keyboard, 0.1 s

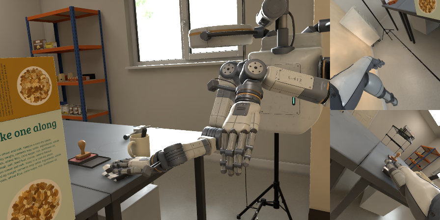R -136 412 896, -32 91 27, -74 -42 53, 30, tips 56 104 74, 27 143 97, 4 153 102, -18 144 98, -40 123 85. L 150 245 641, 0 100 0, 54 0 84, 96, tips 15 12 123, 21 -106 124, 4 -106 125, -13 -107 122, -28 -104 102. Camera 1136, -1 17 98, 100 7 0

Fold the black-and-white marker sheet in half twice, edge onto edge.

R> a1 f5 w1 j1
